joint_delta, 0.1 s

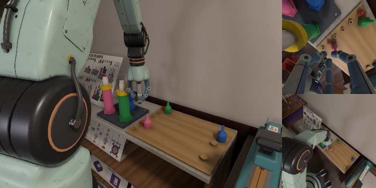R joints -38 24 112 -7 39 105, 347 278 141, 0 0 -100, 47 -88 0, 14, tips 0 -15 146, 13 8 147, -13 8 147. Torso joints 284. Base. Camera -22 -268 448, 52 75 -40, 81 -59 -5

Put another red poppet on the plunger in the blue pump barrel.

R500505502498492502500t500500500i500500500m499500500 B500500500
